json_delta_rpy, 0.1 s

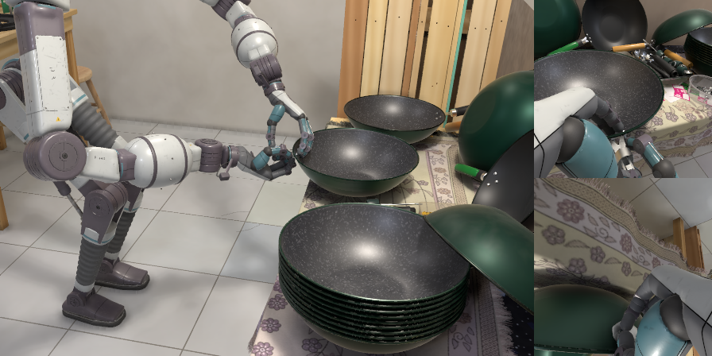R 659 29 633, 88 22 42, 27 50 -82, 0, tips 24 46 133, 27 68 135, 9 54 91. L 622 44 652, -12 -57 -81, -99 6 10, 69, tips 27 -29 153, 28 -115 154, 10 -121 156. Base. Camera 923 -1478 1347, -20 87 -46, 97 23 2

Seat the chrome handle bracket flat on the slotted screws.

{"right": {"middle": {"middle_x": 0.0, "middle_y": 0.3, "middle_z": -1.7}}, "left": {"grip": 0.45, "index": {"index_x": 3.3, "index_y": 0.5, "index_z": 1.7}, "middle": {"middle_x": -3.9, "middle_y": -2.0, "middle_z": -1.2}}}
